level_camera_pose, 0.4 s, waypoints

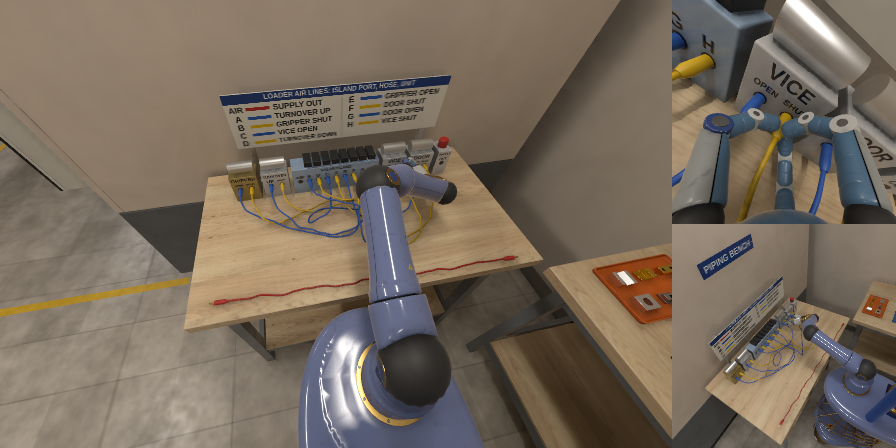R 245 645 768, -33 38 86, 93 -3 37, 7, tips 0 -13 134, 5 3 128, -13 9 134. Base. Head -12 52. Camera 709, 0 79 62, 100 0 0
R561661442467538586593497537007t500500500i500500500m500500500 B500500500 E500500

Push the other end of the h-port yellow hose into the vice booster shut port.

R564657437467539586593496537019t500493499i507505501m494503499 E500496
